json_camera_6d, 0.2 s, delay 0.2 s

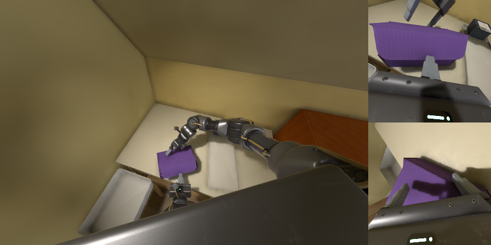R -73 188 845, -48 66 57, 59 -24 77, 110. L -21 319 732, -1 -41 91, 100 -1 0, 0. Base. Camera 876, 0 -62 -78
{"right": {"position": [-0.073, 0.188, 0.845], "rotation": [-0.647, -0.711, 0.275, 0.591, -0.240, 0.771], "gripper": 0.110}, "left": {"position": [-0.021, 0.319, 0.732], "rotation": [-0.011, -0.913, -0.408, 1.000, -0.012, 0.001], "gripper": 0.000}, "base": [0.000, 0.000, 0.000]}

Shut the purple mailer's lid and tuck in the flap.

{"right": {"position": [-0.074, 0.189, 0.846], "rotation": [-0.647, -0.711, 0.276, 0.591, -0.238, 0.771], "gripper": 0.110}, "left": {"position": [-0.029, 0.295, 0.749], "rotation": [-0.011, -0.913, -0.408, 1.000, -0.012, 0.001], "gripper": 0.000}, "base": [0.000, 0.000, 0.000]}
